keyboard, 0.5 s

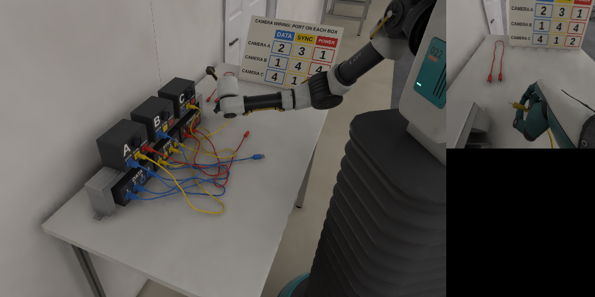R -8 688 1119, -44 86 25, 66 12 74, 2, tips 18 34 106, 18 58 108, 6 44 64, -10 42 57, -22 41 52. Base. Camera 722, 0 62 79, 100 -1 0

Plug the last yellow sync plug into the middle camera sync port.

> a50 r30 s99 k4 q8 j4 x2 thumb -1 -3 2 index -1 3 2 middle 0 0 1 ring 1 0 1 little 1 0 1
